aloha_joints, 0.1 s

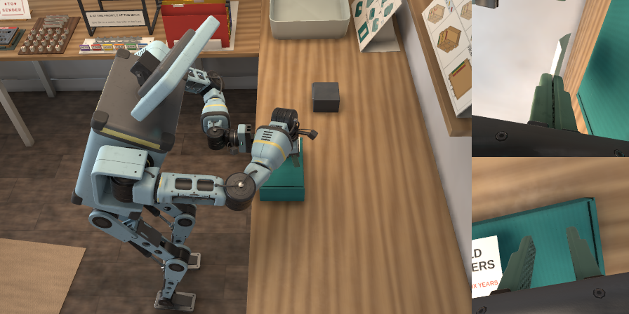R joints 104 3 -76 74 63 -95 67, 571 34 922, 21 0 -98, 1 -100 1, 36. L joints 59 41 -81 130 -50 -83 -4, 475 144 912, 100 0 -1, -1 1 -100, 0. Torso joints 412. Base. Camera 522 -1133 2265, -10 66 -75, 100 7 -7
[1.035, 0.719, -1.410, 2.269, -0.874, -1.456, -0.063, 0.00, 1.821, 0.047, -1.326, 1.297, 1.105, -1.660, 1.164, 0.32, 0.412, 0.000, 0.000, 0.000]

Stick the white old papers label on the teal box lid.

[1.018, 0.577, -1.448, 2.195, -0.945, -1.508, -0.103, 0.00, 1.820, 0.047, -1.327, 1.296, 1.105, -1.659, 1.164, 0.32, 0.412, 0.000, 0.000, 0.000]
